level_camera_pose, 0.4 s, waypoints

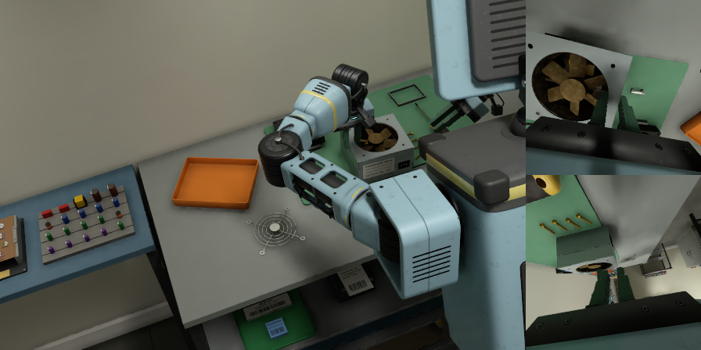R 314 1081 1178, -78 59 -20, 25 -1 -97, 14. L 96 1133 1197, 0 100 0, -97 0 -24, 20. Base. Camera 1235, -9 71 69, 99 13 0
R578770545422559480525499403014 L524783549500600500403500476020 B500500500

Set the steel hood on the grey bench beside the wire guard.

L524778549500600500403500476000
